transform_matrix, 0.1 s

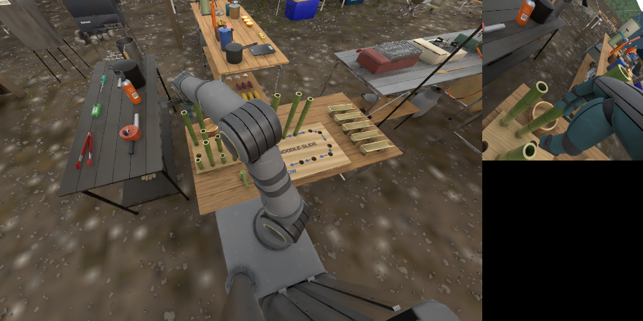R 571 189 340, 0 6 -100, 100 -2 0, 40, tips 13 13 104, 18 66 106, 4 65 105. Base. Head -17 59. Camera 4 139 817, 50 -15 -85, -29 -96 0
matrix: 0.019 1.000 0.003 0.571 0.998 -0.019 0.060 0.189 0.060 0.002 -0.998 0.340; gripper: 0.040; thumb: 0.013 0.013 0.104; index: 0.018 0.066 0.106; middle: 0.004 0.065 0.105
base: 0.000 0.000 0.000
head: -0.299 1.026

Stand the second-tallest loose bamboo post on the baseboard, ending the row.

matrix: -0.060 0.998 0.000 0.607 0.998 0.060 0.032 0.217 0.032 0.002 -0.999 0.338; gripper: 0.041
head: -0.296 1.027
